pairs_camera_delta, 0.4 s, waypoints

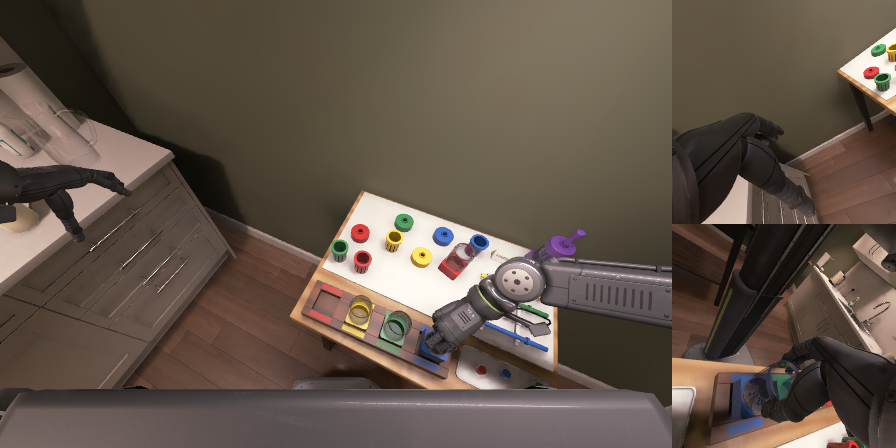R 228 239 540, 0 57 82, -88 40 -28, 47, tips 13 8 105, 20 67 105, 5 68 105, -8 35 47, -18 35 43. L -390 -19 431, 0 57 82, -26 79 -56, 81, tips 13 10 103, 18 -89 104, 3 -90 105, -11 -90 102, -24 -88 86. Base. Head 0 55. Camera 1560, 0 -57 -82

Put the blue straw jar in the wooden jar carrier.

R: position x=-1 y=+7 z=+10 rotation rx=+0.5 ry=+0.0 rz=+0.0 grip=-15 thumb thumb_x=+3 thumb_y=+39 thumb_z=-11 index index_x=-2 index_y=-20 index_z=-4 middle middle_x=+0 middle_y=-19 middle_z=-5 ring ring_x=+0 ring_y=+0 ring_z=+0 little little_x=+0 little_y=+0 little_z=+0 | L: position x=+0 y=+0 z=+0 | base forward=+0 left=+0 turn_left=+0.0
